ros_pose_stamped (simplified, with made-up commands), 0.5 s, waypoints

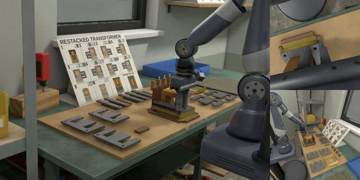R 306 70 951, -1 0 -100, 0 100 0, 21. Base. Camera -356 1169 1375, 60 -75 -28, -77 -64 6
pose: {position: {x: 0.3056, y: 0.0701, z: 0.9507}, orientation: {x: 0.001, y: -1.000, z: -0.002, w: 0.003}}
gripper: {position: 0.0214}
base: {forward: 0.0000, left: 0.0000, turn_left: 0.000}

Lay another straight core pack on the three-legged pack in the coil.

pose: {position: {x: 0.3082, y: 0.0698, z: 0.9501}, orientation: {x: 0.002, y: -1.000, z: 0.000, w: 0.001}}
gripper: {position: 0.0000}
